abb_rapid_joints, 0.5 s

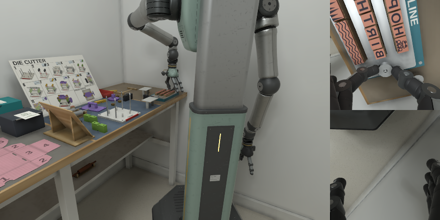R joints -17 10 -2 45 -6 -28 2, 150 -334 433, 1 -5 -100, 99 11 0, 126, tips 0 -75 145, 23 74 147, 0 74 147, -23 74 147. L joints 84 23 -112 93 -67 -7 14, 493 108 858, -1 1 -100, 84 55 0, 18, tips 0 19 144, 23 -90 139, 0 -16 145, -23 -87 140. Torso joints 816. Base. Camera -908 322 1207, 93 -11 -34, -11 -99 2
T_ROB_R: MoveAbsJ [-16.6,9.7,-2.3,45.4,-6.4,-27.9,2.0], vmax, fine, tool0;
T_ROB_R: g_MoveTo 126.1;
T_ROB_R: Set_thumb [0.0,-75.4,145.1];
T_ROB_R: Set_index [23.0,73.7,146.7];
T_ROB_R: Set_middle [0.0,73.7,146.7];
T_ROB_R: Set_ring [-23.0,73.7,146.7];
T_ROB_L: MoveAbsJ [84.1,22.7,-111.8,93.4,-67.2,-6.7,13.7], vmax, fine, tool0;
T_ROB_L: g_MoveTo 17.7;
T_ROB_L: Set_thumb [0.0,19.3,143.6];
T_ROB_L: Set_index [23.0,-89.8,139.3];
T_ROB_L: Set_middle [0.0,-16.1,145.2];
T_ROB_L: Set_ring [-23.0,-87.4,140.1];
Set_torso [816.3];
Set_base [0.0,0.0,0.0];

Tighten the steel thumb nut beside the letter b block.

T_ROB_R: MoveAbsJ [-17.1,9.8,-2.2,46.5,-6.5,-28.5,2.1], vmax, fine, tool0;
T_ROB_R: Set_thumb [0.0,-75.3,145.1];
T_ROB_R: Set_index [23.0,73.6,146.8];
T_ROB_R: Set_middle [0.0,73.6,146.8];
T_ROB_R: Set_ring [-23.0,73.6,146.8];
T_ROB_L: MoveAbsJ [83.4,23.3,-110.3,93.7,-68.4,-7.5,21.8], vmax, fine, tool0;
T_ROB_L: g_MoveTo 20.2;
T_ROB_L: Set_thumb [0.0,20.4,143.7];
T_ROB_L: Set_index [23.0,-93.1,137.1];
T_ROB_L: Set_middle [0.0,-17.4,145.5];
T_ROB_L: Set_ring [-23.0,-92.4,137.5];
Set_torso [814.3];
Set_base [-0.2,0.0,0.0];
